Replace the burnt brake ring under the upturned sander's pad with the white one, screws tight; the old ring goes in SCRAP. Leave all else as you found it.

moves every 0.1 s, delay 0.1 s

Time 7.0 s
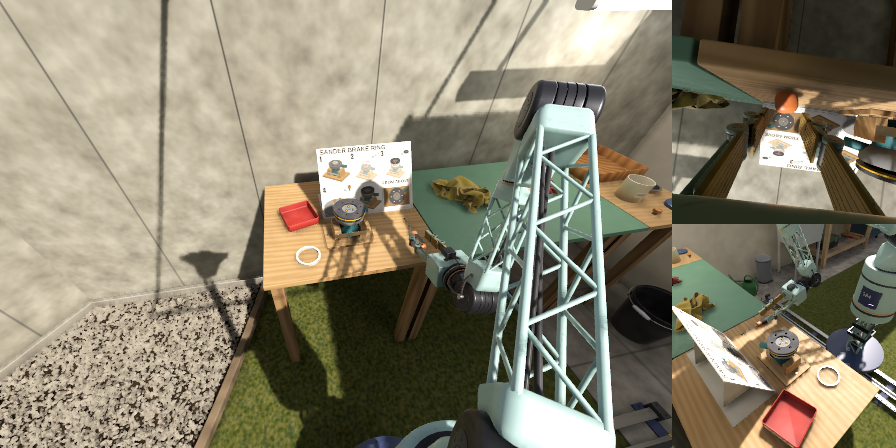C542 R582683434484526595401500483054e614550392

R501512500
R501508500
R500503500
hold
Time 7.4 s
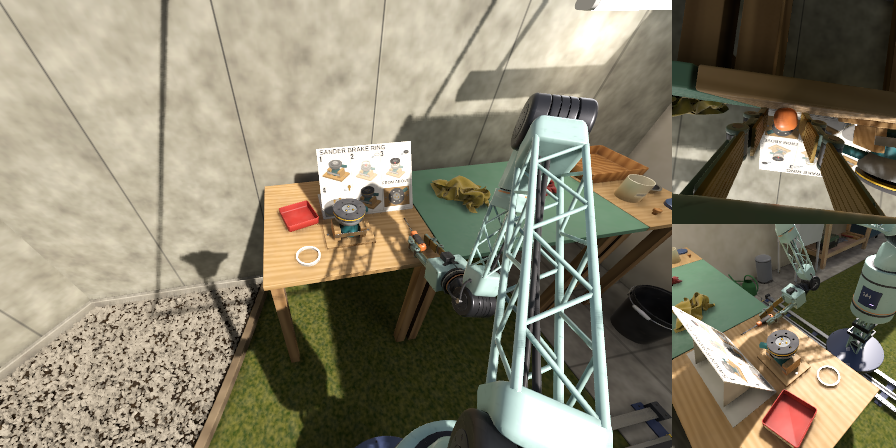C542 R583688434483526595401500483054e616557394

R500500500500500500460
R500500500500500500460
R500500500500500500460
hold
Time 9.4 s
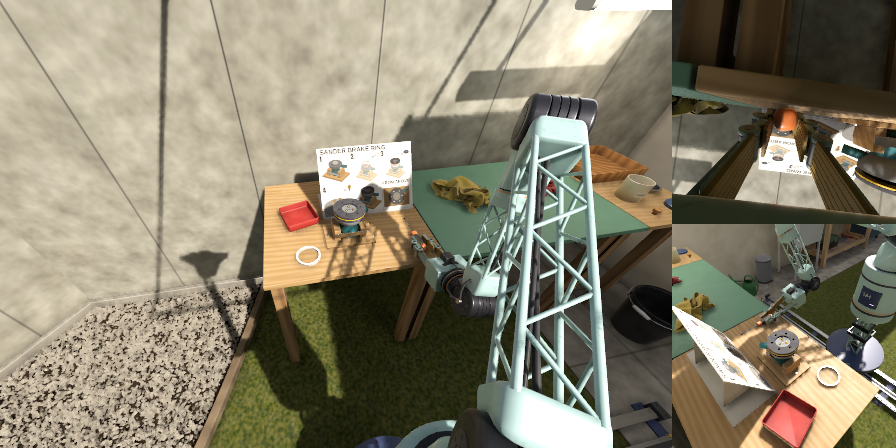C542 R582687434483525595401500483032e616556394

R490464503502489510500
R484457505503482516500
R480454506504476519500
R478453505503471519500
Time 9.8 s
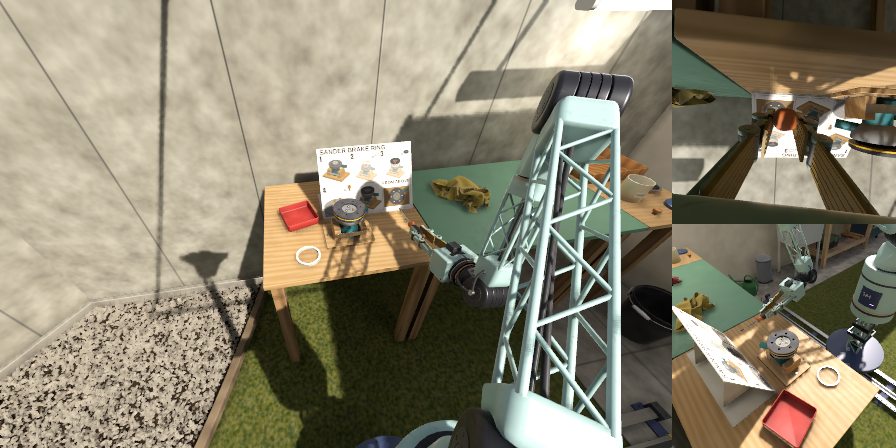C542 R578674436469521593405488471032e620543387

R477454504501469518500
R477455504498468515500
R477457505496469512500
R478459505494469509500
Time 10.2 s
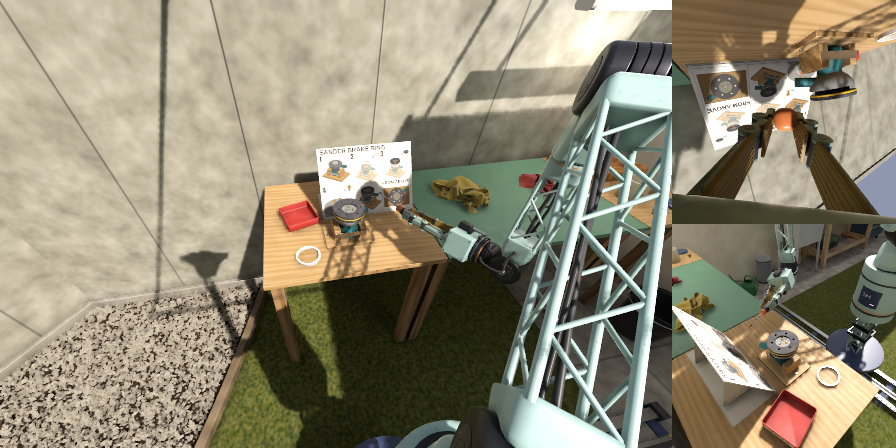C542 R568655438431507572431466436032e626530376

R478461505493470507500
R477464505492470503500
R475465505492471500500
R475466506491471496500
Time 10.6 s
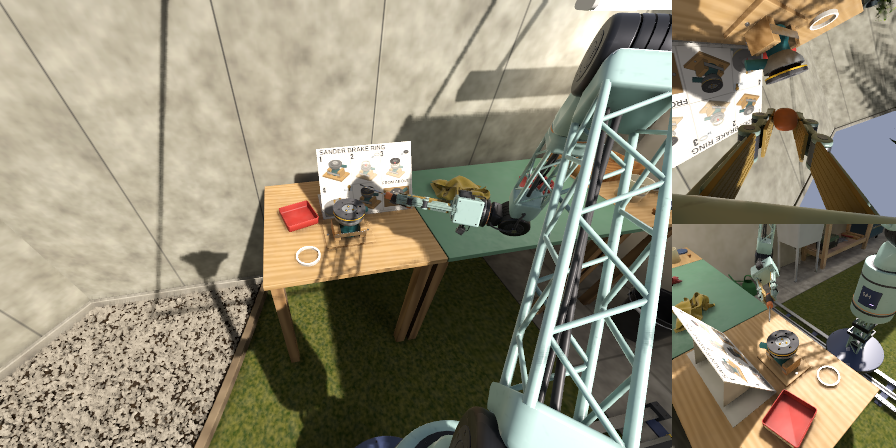C542 R559638440406507532468453418032e618522376

R474468506491472494500
R474470506491473490500
R474473506492475487500
R474475506493477483500
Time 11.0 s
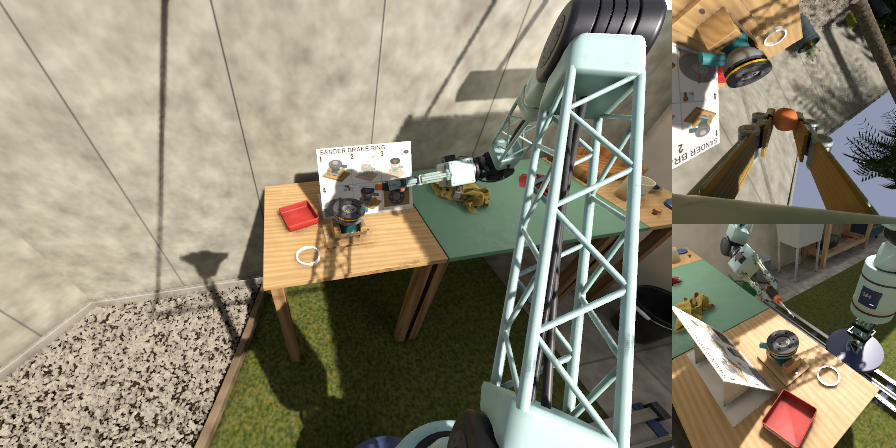C542 R548625442403520488498442418032e602518381

R473478507495478480500
R473480506497480477500
R474482506499482475500
R474484506502485474500
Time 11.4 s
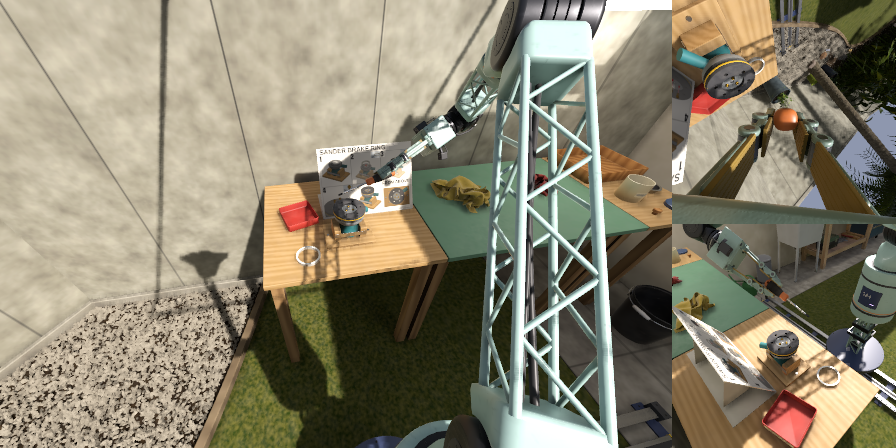C542 R538615445422545456505435424032e581513385

R474487507505487473500
R474490506508489471500
R474492507511491470500
R475494507515494471500
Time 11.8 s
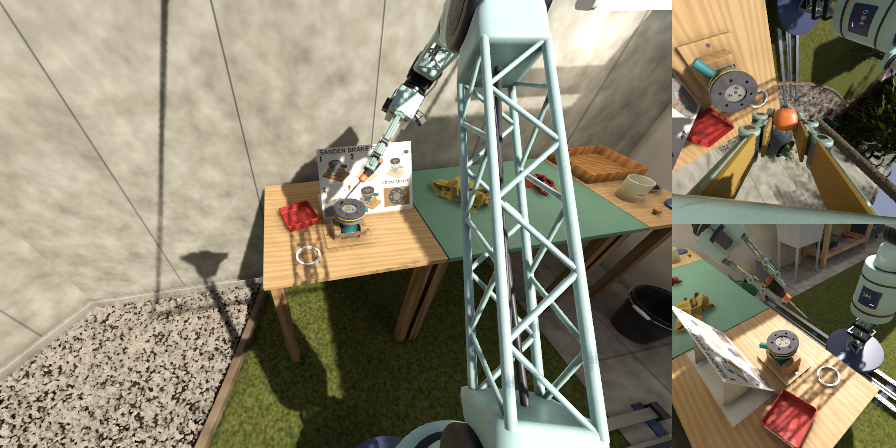C542 R528609448455572447494439421032e558505383

R475496507518495472500
R476497506521497473500
R476500507522499475500
R478503506523500479500
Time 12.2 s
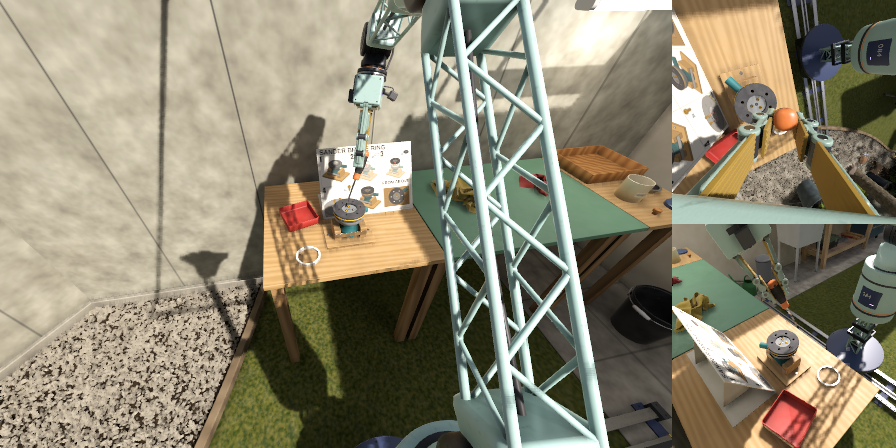C542 R518608451492593464479463409032e536491371

R480507506521500483500
R485512502516499489500
R491517501510499494500
R497516500504500498500
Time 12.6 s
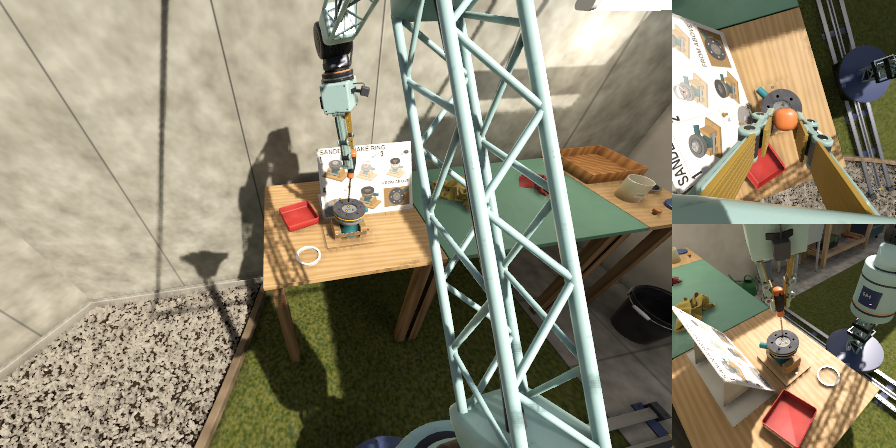C542 R510610454517598491473496404032e522480357

R499512499
R500507499
hold
hold
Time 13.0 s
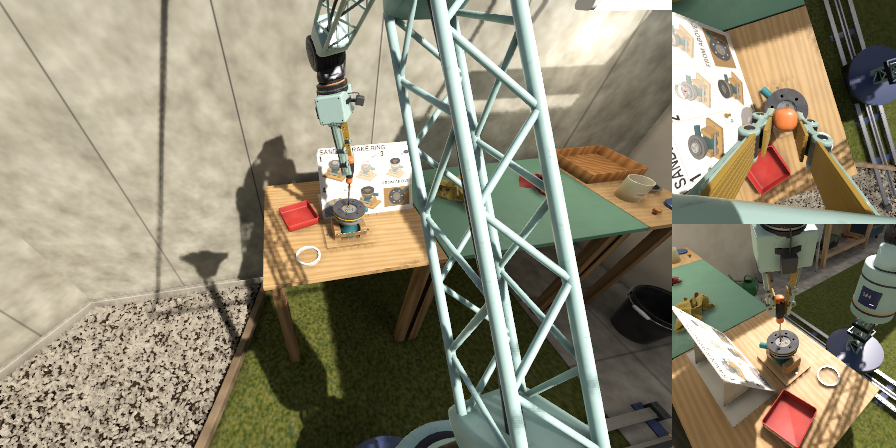C542 R509615454519598494473500404032e520480357

hold
R500502501
R502504502500500501500
R502505502
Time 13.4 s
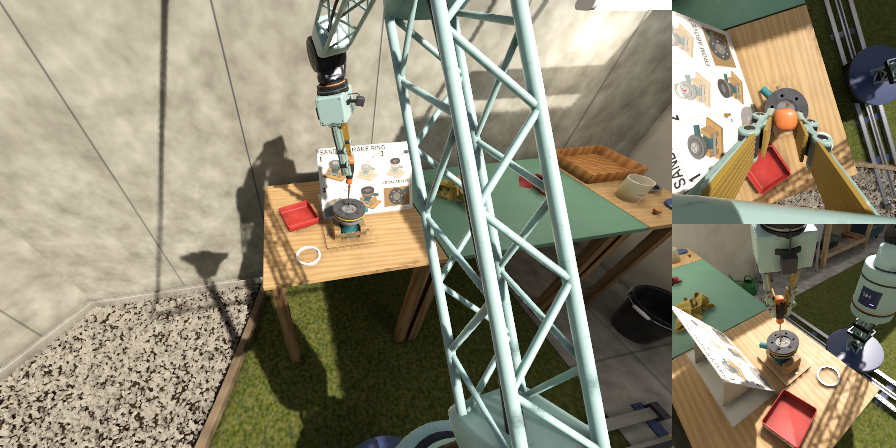C542 R509616455519598494473500404032e521480357

R501505501
R500504500
R500505499
R500505499500500500500
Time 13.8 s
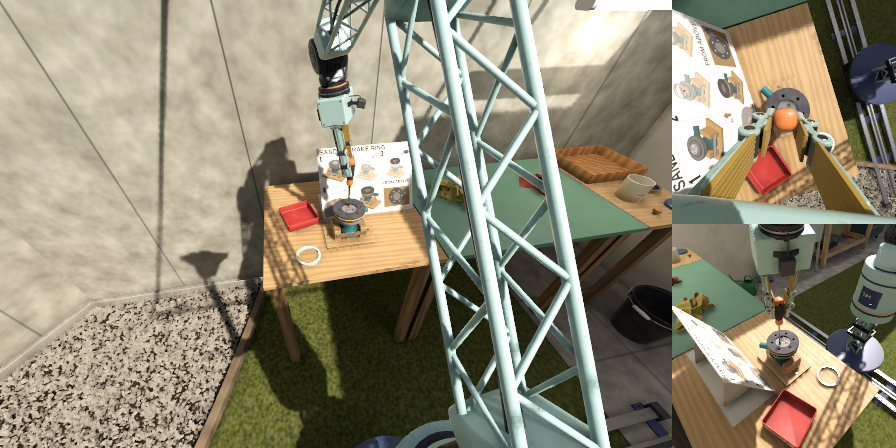C542 R510617455518598495473500404032e521481358

hold
hold
R500504498500482501500
R500504497500465502500
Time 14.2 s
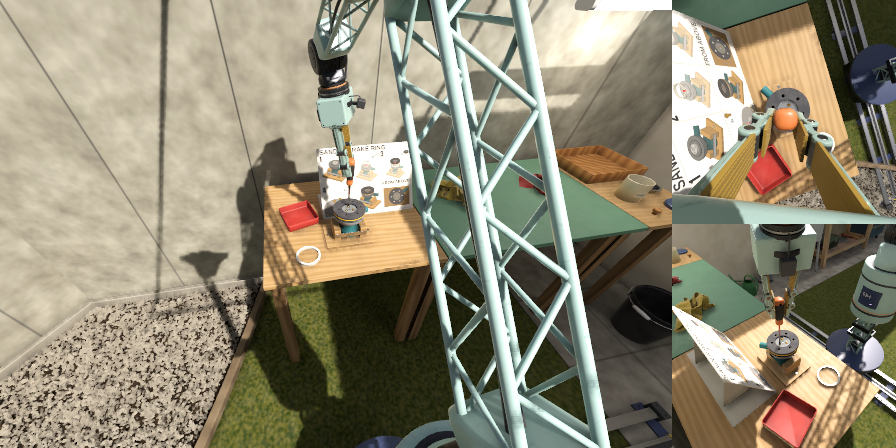C542 R510617455519598495476500403032e521480358

R501503496500458503500
R501502499498460503500
R501502500497462503500
R502502498498463503500
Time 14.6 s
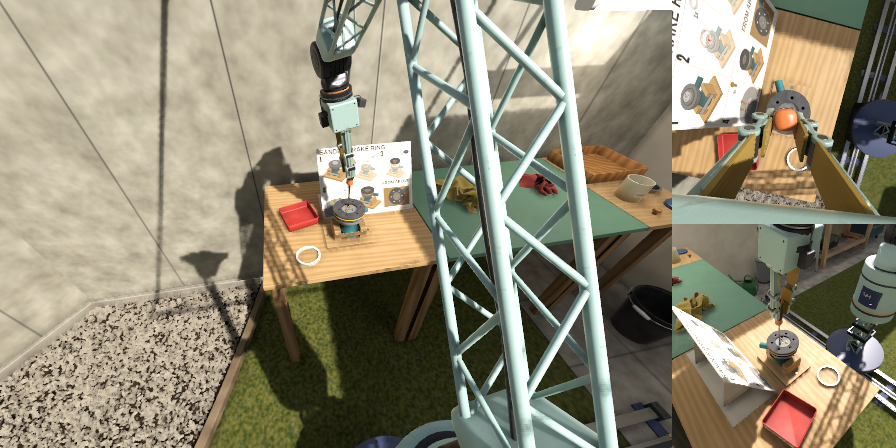C542 R510617454516599506534501406032e522475351

R501502497498463502500
R501502498497464502500
R500502499496465501500
R501502500495466501500
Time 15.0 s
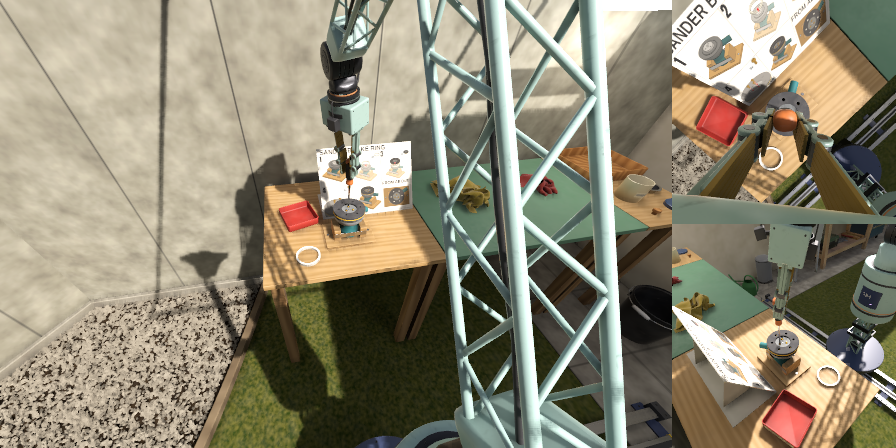C542 R511617453509599512578501438032e526470346

R502502499496466501500
R502502499496465500500
R502502500496465500500
R502502500496465499500
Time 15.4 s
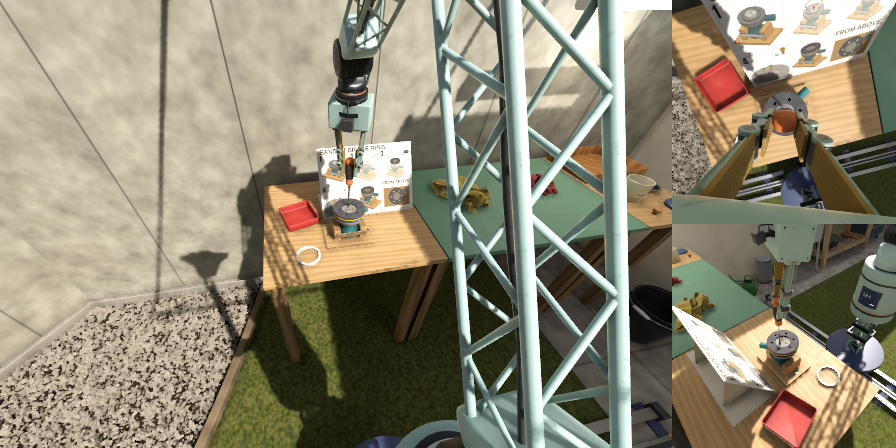C542 R511617453501599512599501485032e530469346

R501502502495465498500
R500502501496464497500
R501502500497463497500
R501502499498462497500
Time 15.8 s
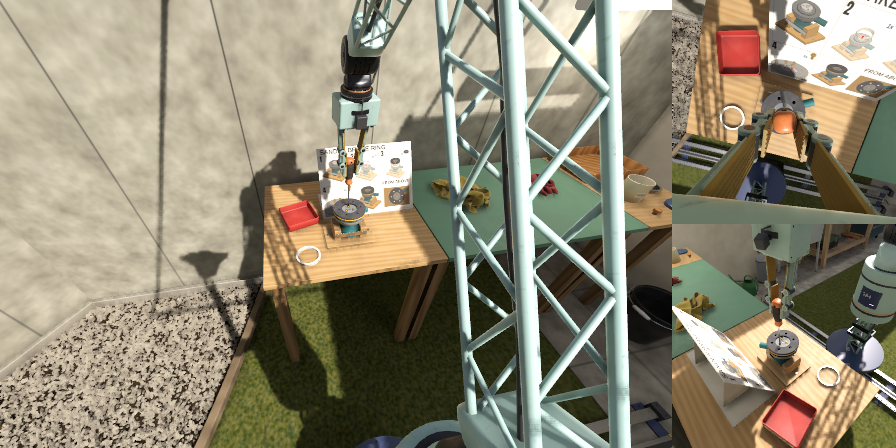C542 R512617454496600507593501537032e532471348

R502502499498461497500
R501502501497460496500
R500502502497459495500
R500502502498458495500
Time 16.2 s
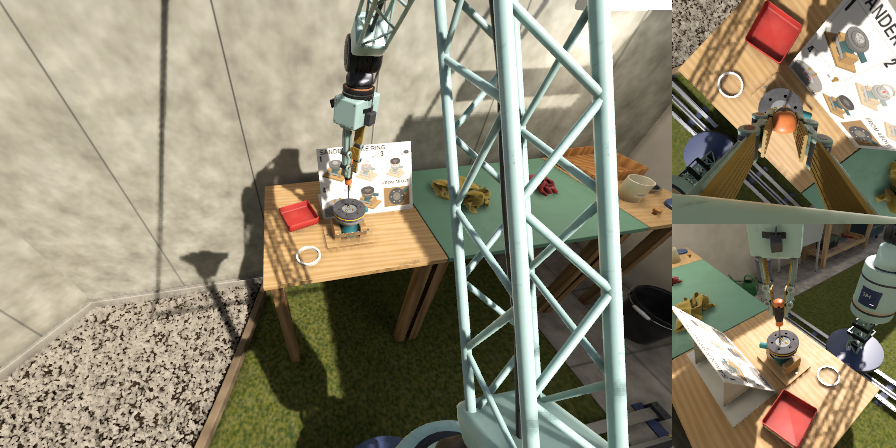C542 R512617454494600503557501582032e533473351

R500503500500457495500
R501503500501456496500
R501503501501456496500
R503502502501458497500
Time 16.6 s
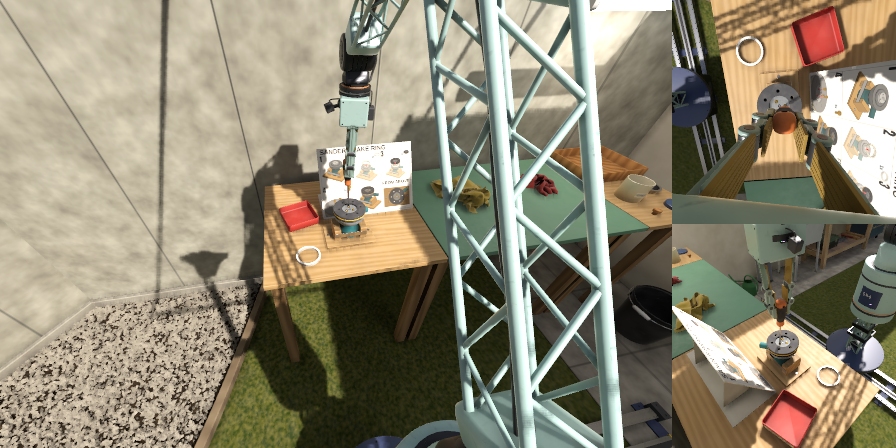C542 R511617454498600499496501600032e531475353

R503503502502459498500
R503503501503459499500
R501503503502459499500
R500503503502459499500
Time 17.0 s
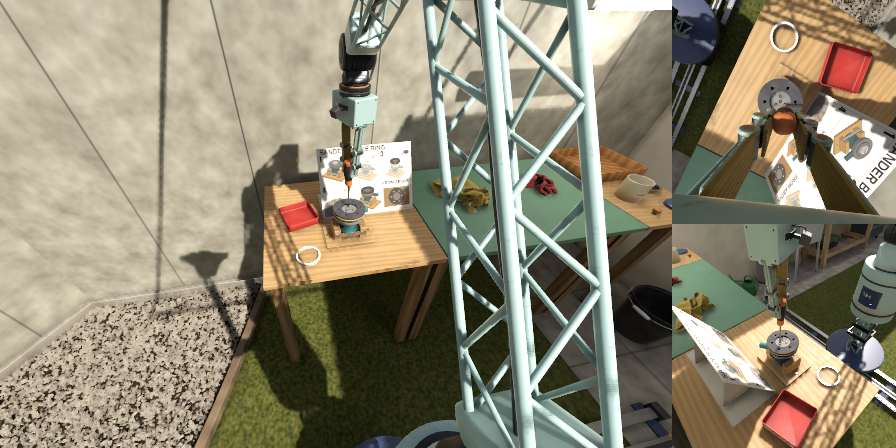C542 R512617454499600499439500579032e531475354

R499503503502460499500
R499503500503460500500
R498503499503459500500
R497503500502468500500
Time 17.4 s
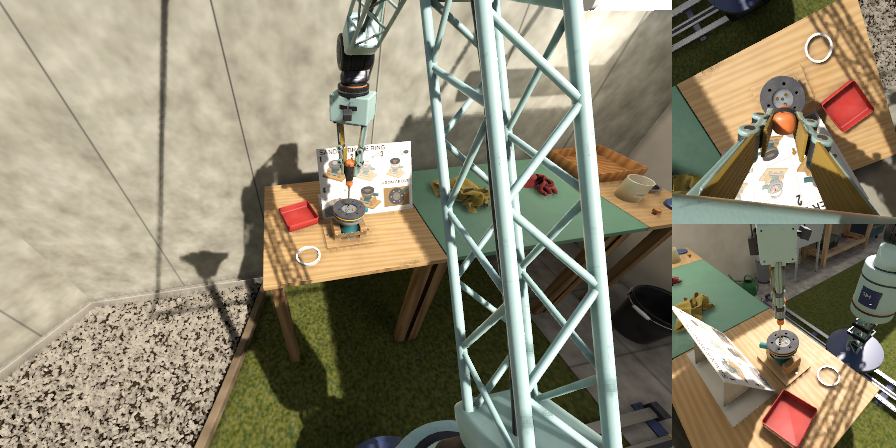C542 R512617454500600499405501531032e530476354

R499503501501484501500
R500503501
hold
hold
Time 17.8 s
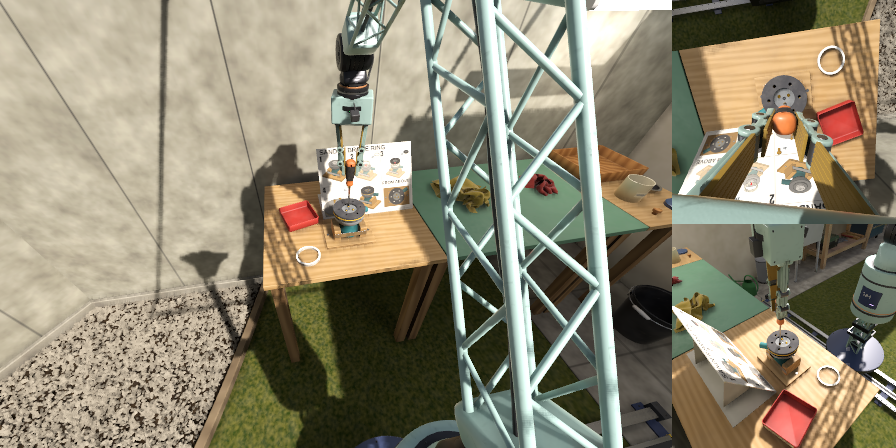C542 R512617454500600500400500509032e530475353

R498498501
R498495502500503501500
R498494501501517501500
R499497501501533501500
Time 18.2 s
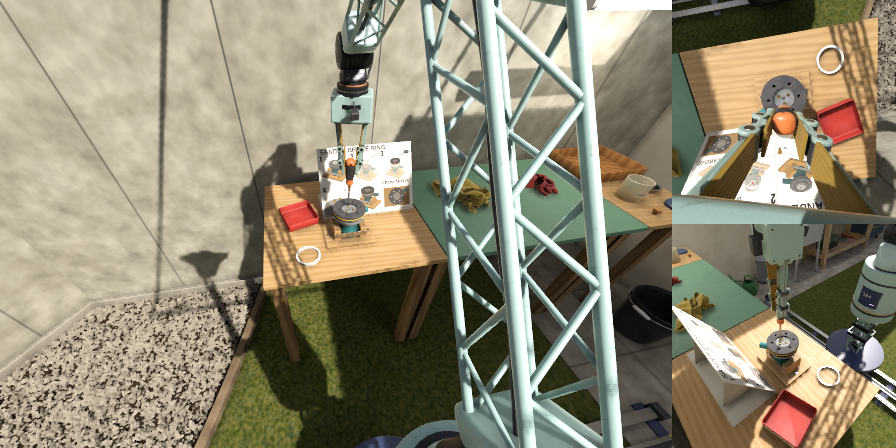C542 R512616454500600500401500513032e530475353

R499499501500540500500
R499500500500541500500
R500500499500541500500
R501499500500541500500
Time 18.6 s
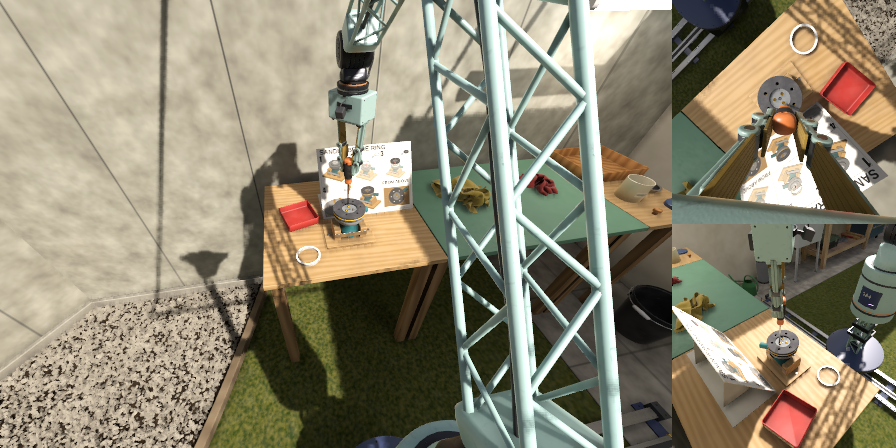C542 R511616454500600500425500566031e530475352

R500499500500540500500
R500500500499540500500
R500499499500541500500
R500500500500541500500
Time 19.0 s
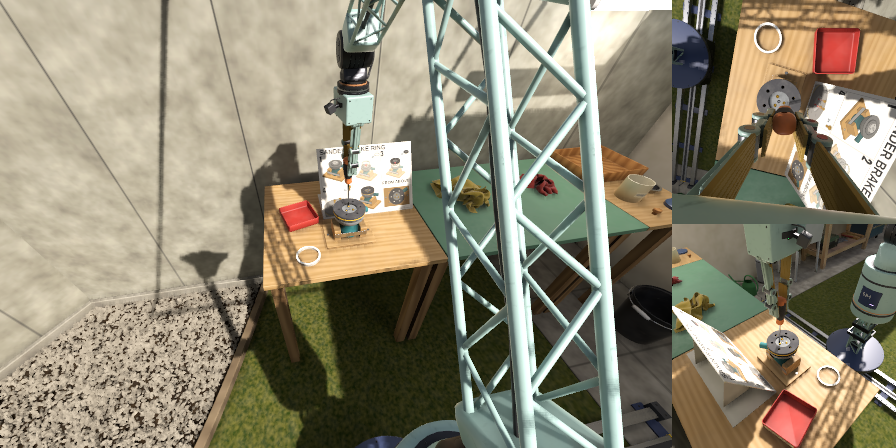C542 R512615454500600500476500597031e530474352

R500500500500541500500
R500500500500541500500
R500500500500541500500
R500499500500541500500
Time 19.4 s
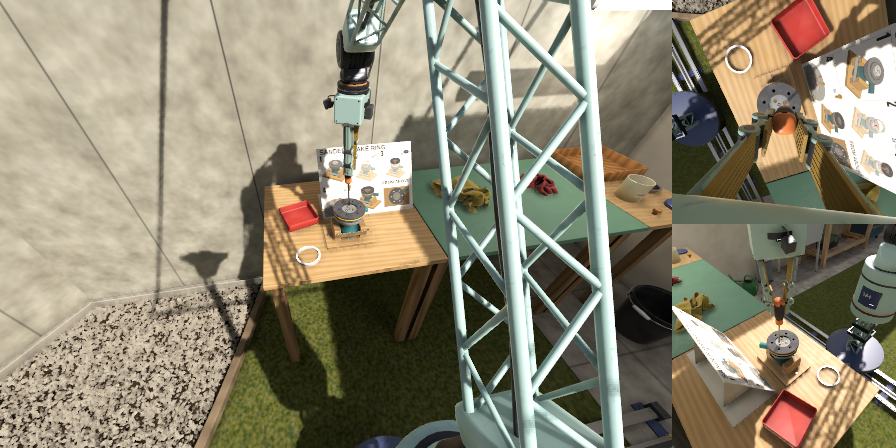C542 R512615454500600500536500593031e530474352

R500500500500541500500
R500500499500541500500
R499500500500541500500
R499499500500541500500
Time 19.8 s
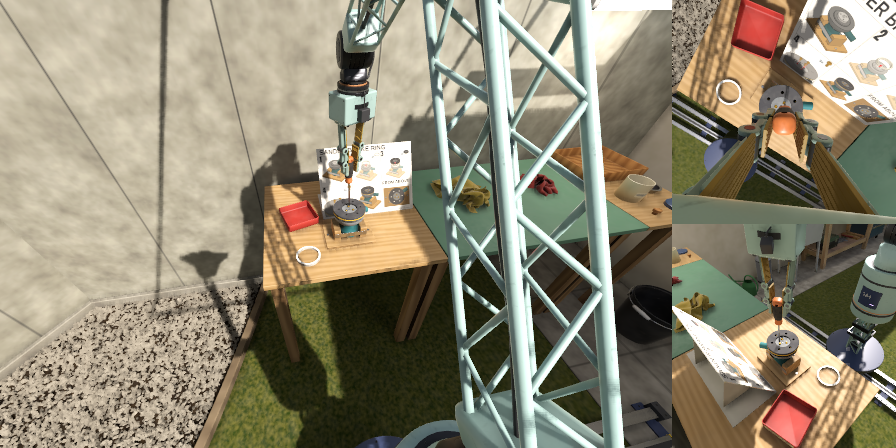C542 R512615454500600500583500555031e530474352

R500500501499541500500
R500500500500540500500
R500500501500541500500
R500499500500541500500
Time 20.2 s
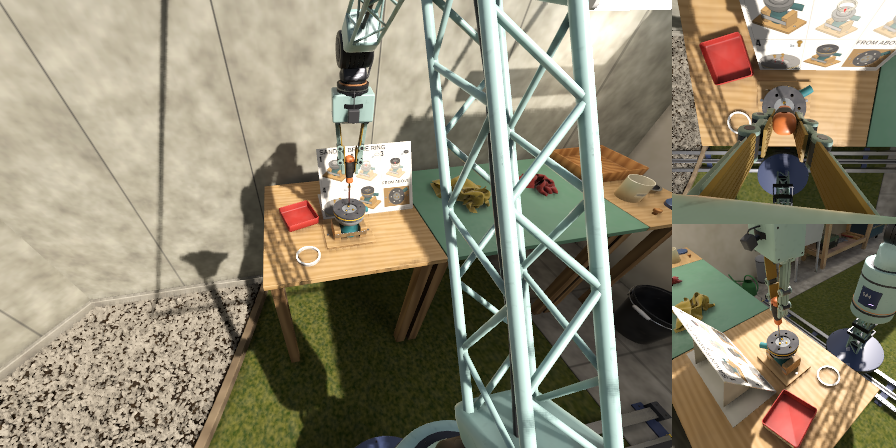C542 R511616454500600500600500498031e530475352

R500500501500541500500
R500500500500541500500
R500500500500541500500
R500500500500541500500
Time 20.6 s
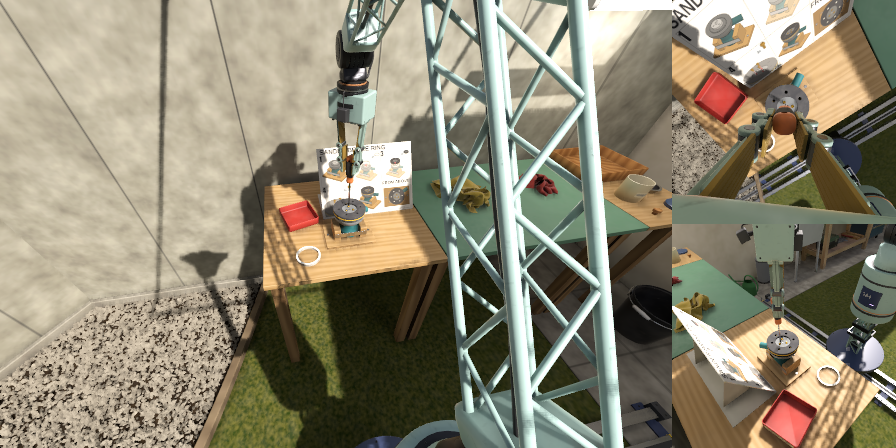C542 R511615454500600500580500440031e530475353

R500500500500541500500
R500500500500541500500
R500499499501541500500
R500500500500541500500
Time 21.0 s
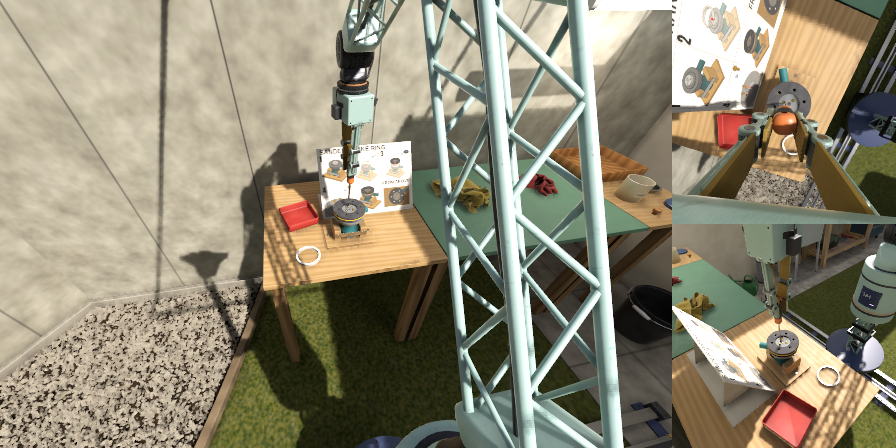C542 R511615454500600500531500405031e530475353

R500499500500541500500
R500500500500537500500
R500499499500522500500
hold
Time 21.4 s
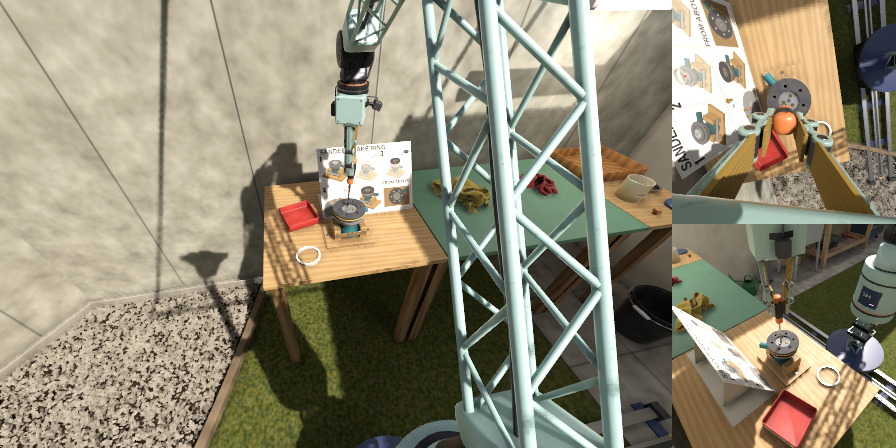C542 R511615454500600500476500403031e530475352

R500500500500501500500
R500500500
hold
R499500500500500499500
R496501501500500496500
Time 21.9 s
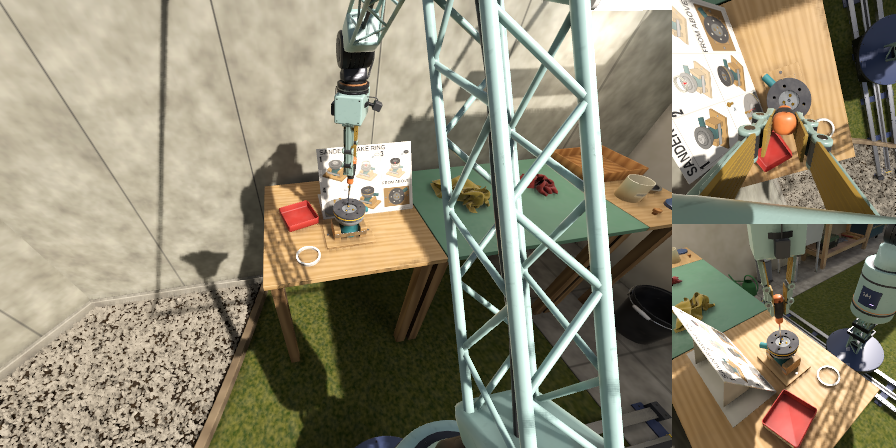C542 R511615454500600500474500404031e530474352

R494503502500500494500
R496504502
R500505500
R501505499
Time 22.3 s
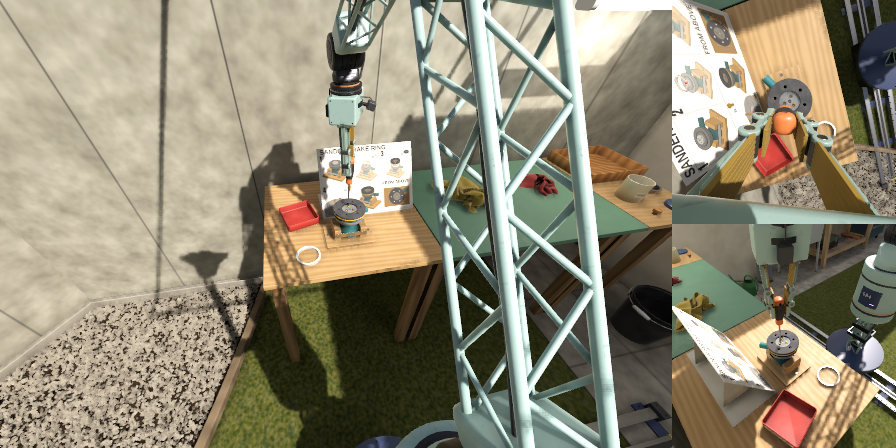C542 R510616455506600500474501404031e527476353

R500504500
R499504501
hold
R500504499
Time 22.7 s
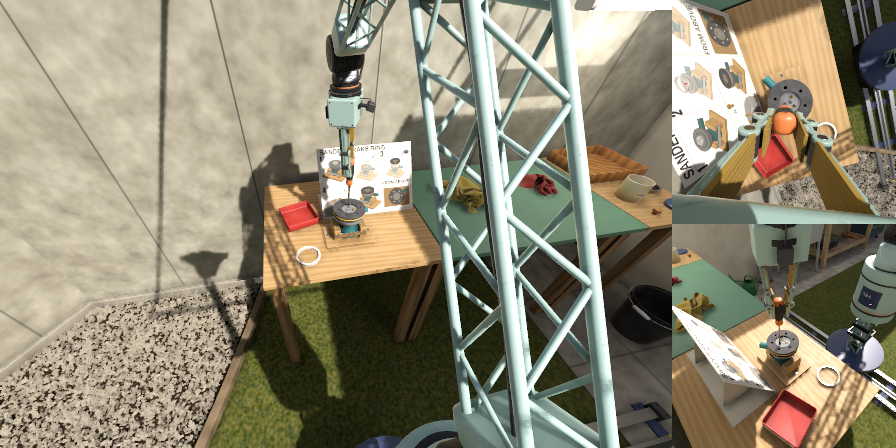C542 R510617455506600500474501404031e527476354

hold
R501504500500496501500
R499504500499482500500
R499504498500467500500
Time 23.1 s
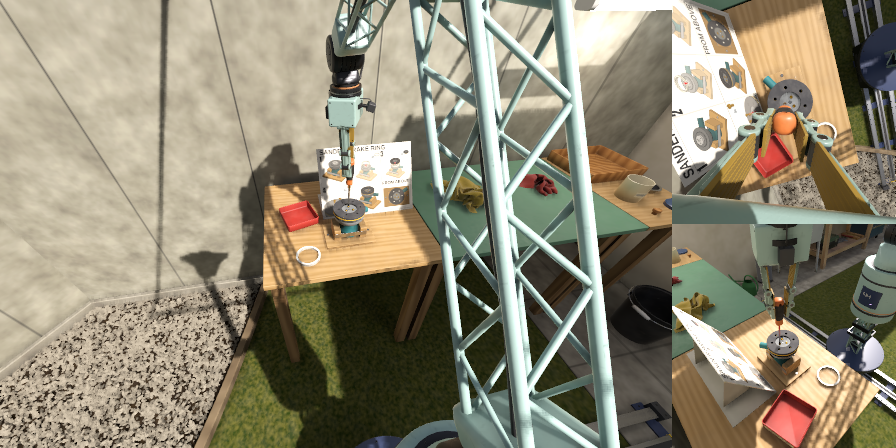C542 R510617455505600500476502403031e527476353

R500504497500461501500
R501504498499460501500
R501504500498460501500
R502504499499460501500
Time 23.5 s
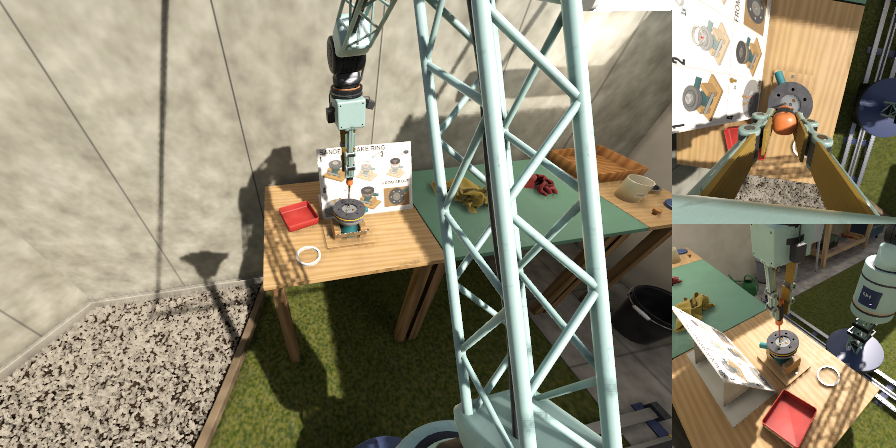C542 R510617454504600503527502404032e528474351

R503504498500461501500
R501504499499461500500
R501504500499461500500
R502504500499460500500
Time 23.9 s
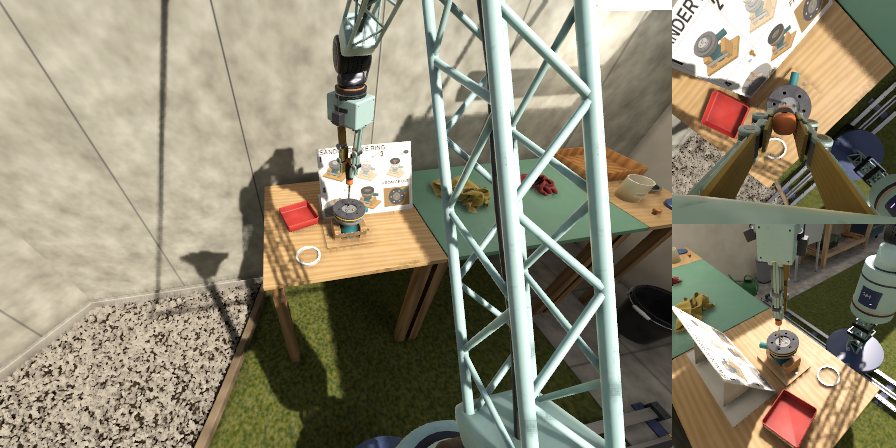C542 R511617454501600504576502435032e529473350

R502504500499460500500
R502504500499460500500
R501504501499460499500
R501504500500459499500
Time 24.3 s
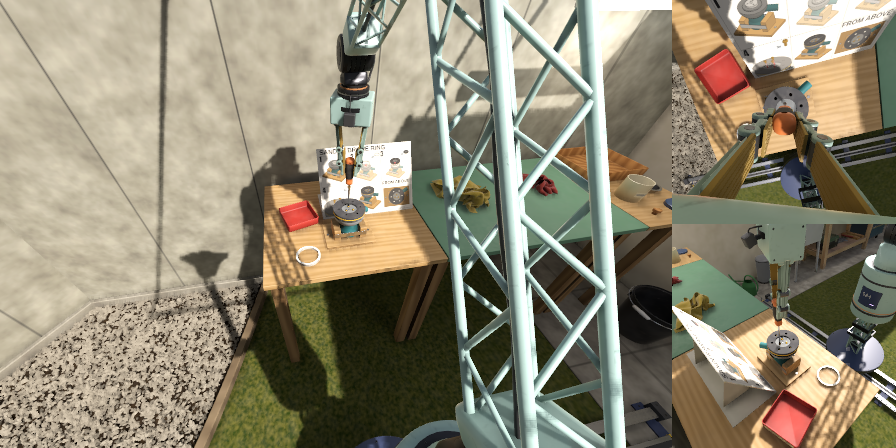C542 R511617454499600503599501487032e531473351

R501504502499459499500
R501504500500459499500
R501504501500459499500
R500504501500459499500
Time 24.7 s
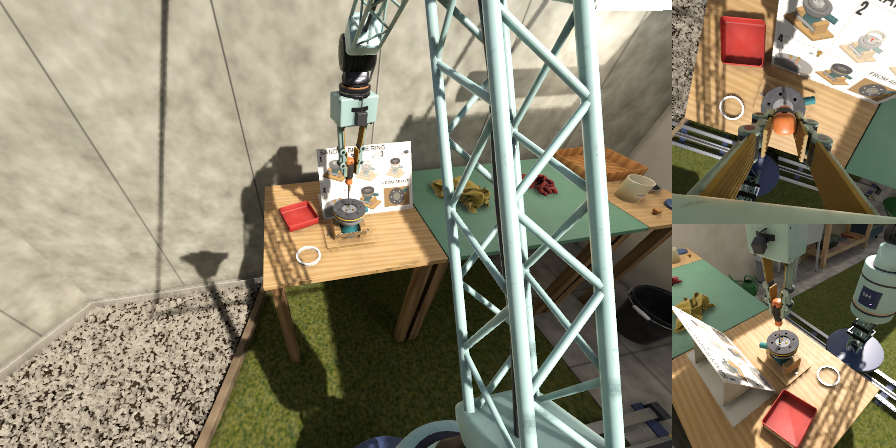C542 R512617454498600501589501546032e531474352

R501504502500458499500
R500504502500457499500
R500504501501457499500
R500504501501457499500
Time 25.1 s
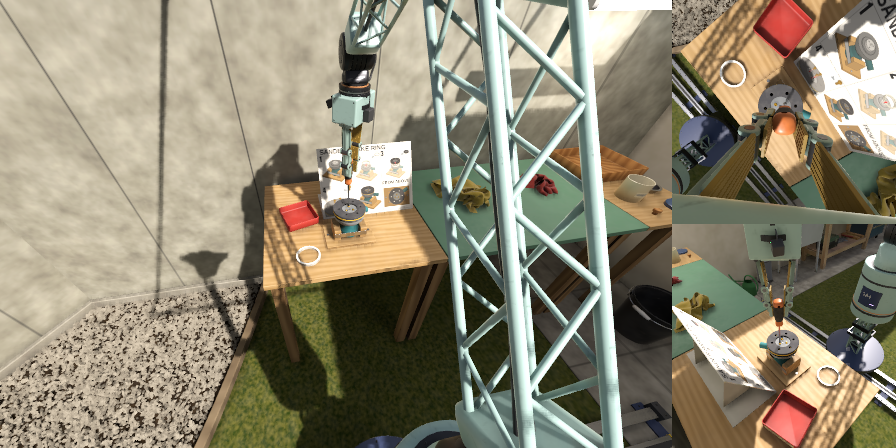C542 R512617454498600499546501589032e531475354

R500504502501457499500
R501504500502458500500
R500504501502458500500
R500504501502458500500
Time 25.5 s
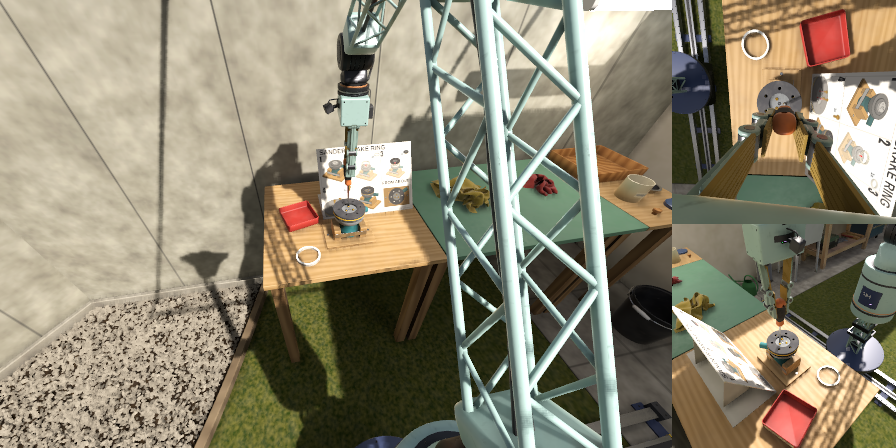C542 R512617454499600499485501599032e530476354

R500504501502459500500
R499504501502459500500
R499504501502459500500
R498504502501459500500
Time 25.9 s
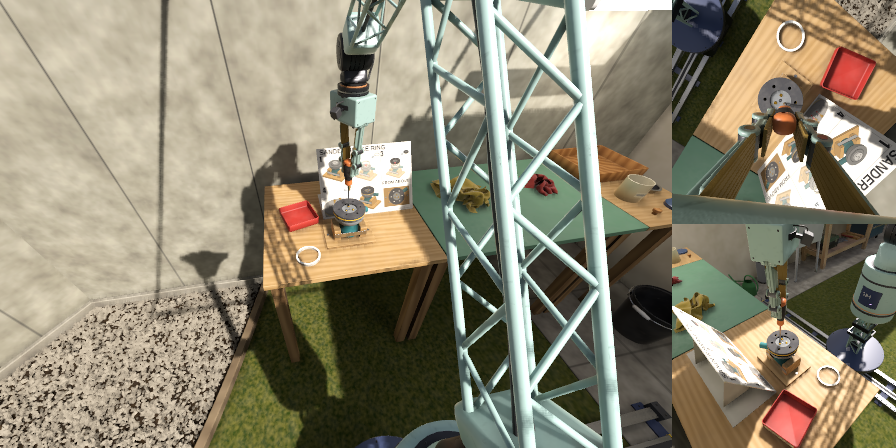C542 R512617454500600499431501573031e530475354

R499504502501458501500
R500504501501459502500
R500504501501471502500
R498504501501487501500
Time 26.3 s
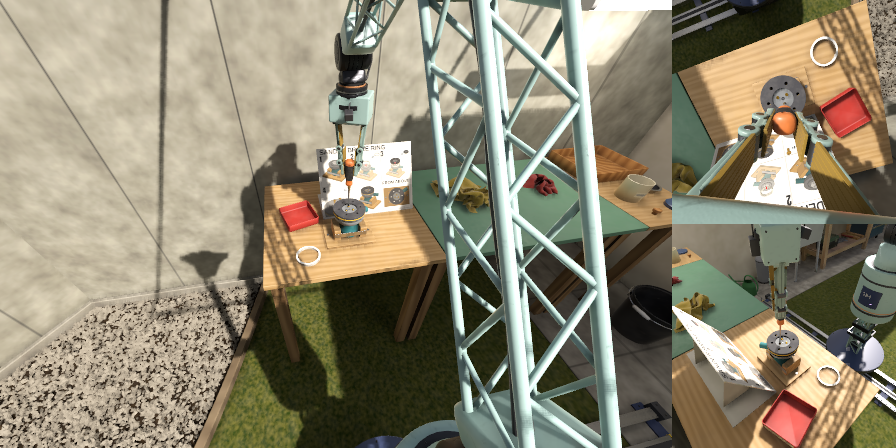C542 R512617454501600499402501521031e530476354

R498504501501497501500
hold
hold
R500500501
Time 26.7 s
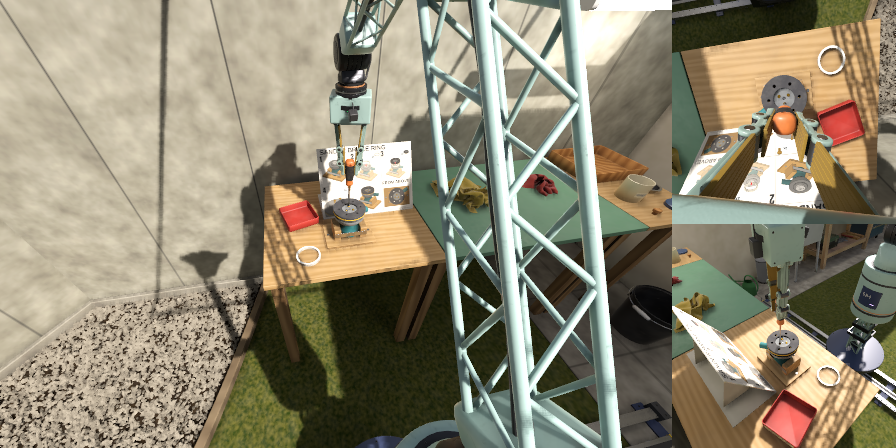C542 R511617454502600499400502510031e529476354

R499494501
R498492501501512501500
R499494500501529501500
R501500499501539501500
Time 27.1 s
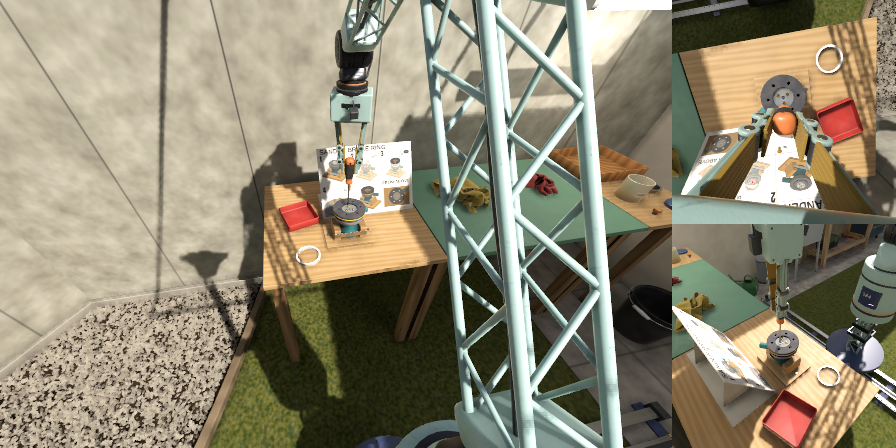C542 R511615455501600500401501516031e530475353

R502500499500540501500
R500499500500540500500
R500499501499541500500
R499500501499541499500
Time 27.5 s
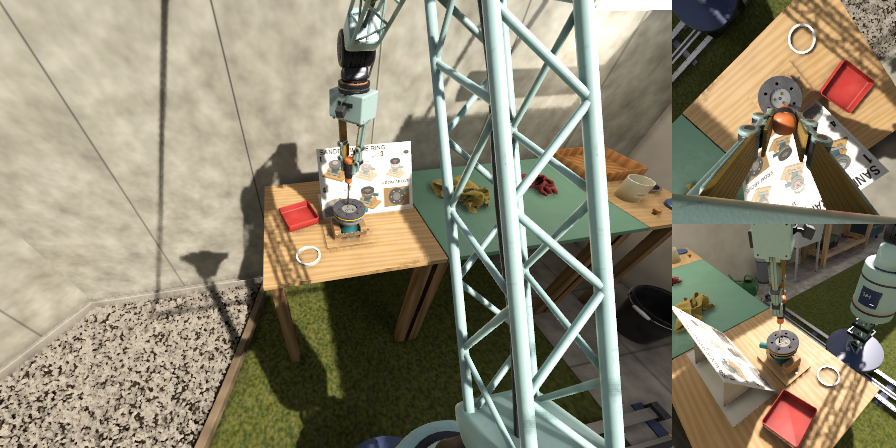C542 R512615454499600500427499568031e531474352

R499500500500540499500
R500500500500540500500
R500500498501541500500
R500499500500541500500
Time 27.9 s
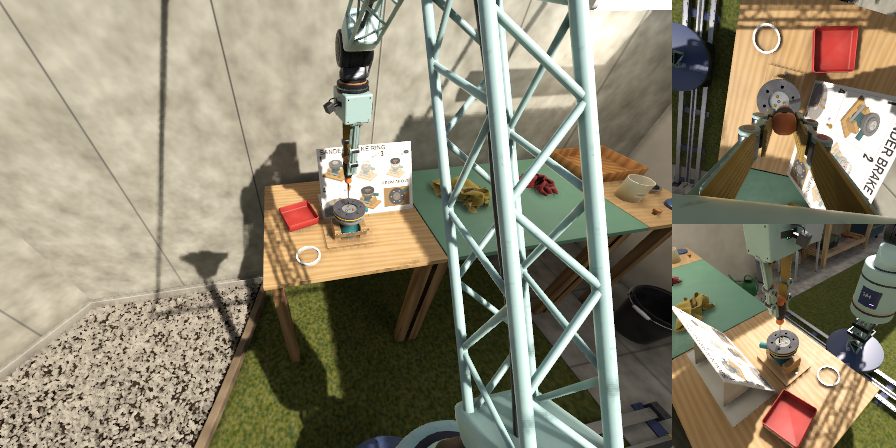C542 R512615454500600500479500598031e530474352

R499500500500541500500
R500500500500541500500
R500500500500541500500
R500499500500541500500
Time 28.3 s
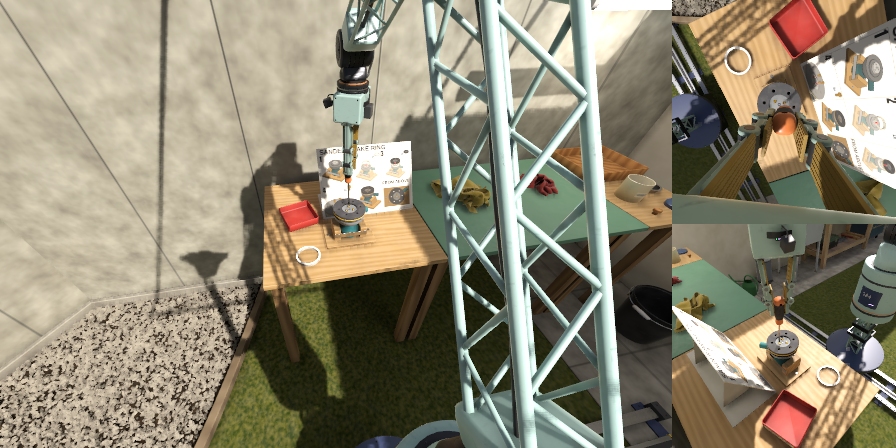C542 R511615454500600500539500592031e530474352

R500500500500541500500
R500500500500541500500
R500500500500541500500
R500500500500541500500
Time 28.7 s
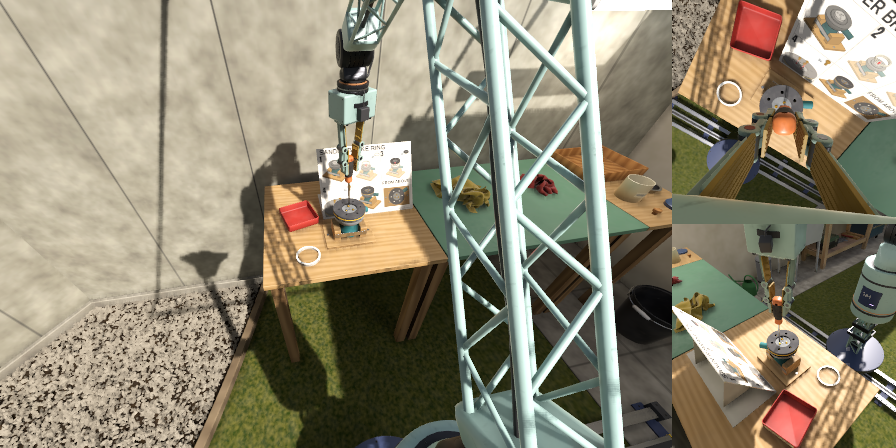C542 R511615454500600500585500553031e530474352

R500499500500541500500
R500499500500541500500
R500500500500541500500
R500500500500541500500
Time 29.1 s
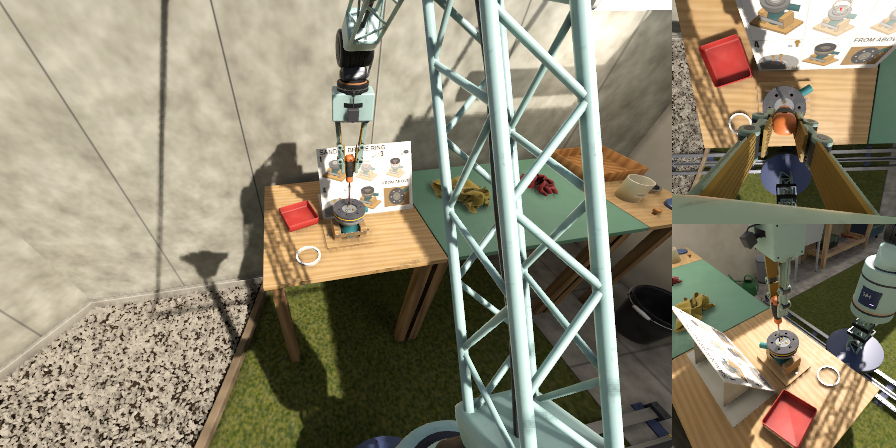C542 R511615454500600500600500494031e530474352

R500500501500541500500
R500500500500540500500
R500500500500541500500
R500500500500541500500
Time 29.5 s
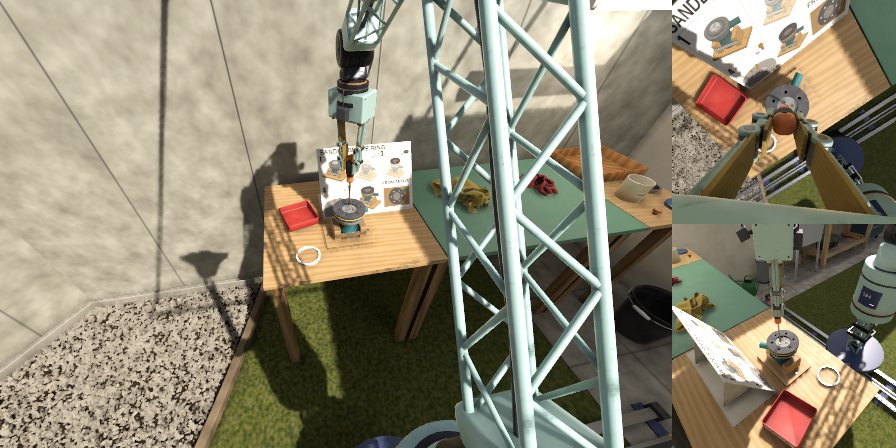C542 R511615454500600500579500438031e530474352

R500500501500541500500
R500500500500541500500
R500500500500541500500
R500500499501541500500
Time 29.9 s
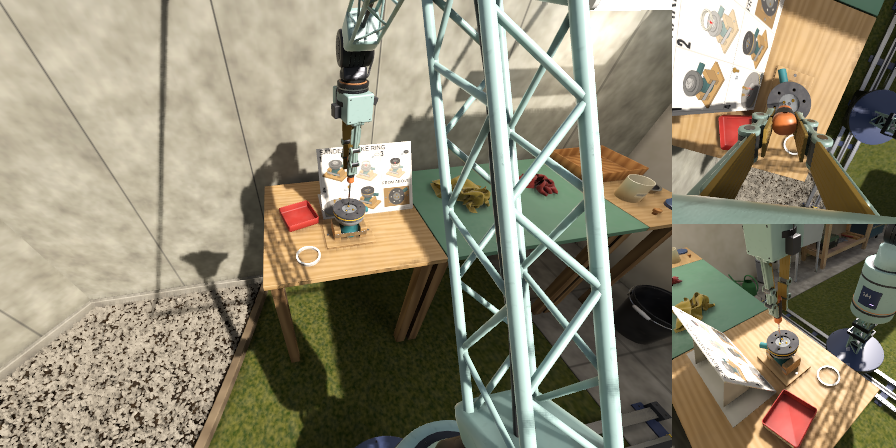C542 R511615455500600500528500404031e530475352

R500500500500540500500
R500499500500527500500
R500499500500511500500
hold
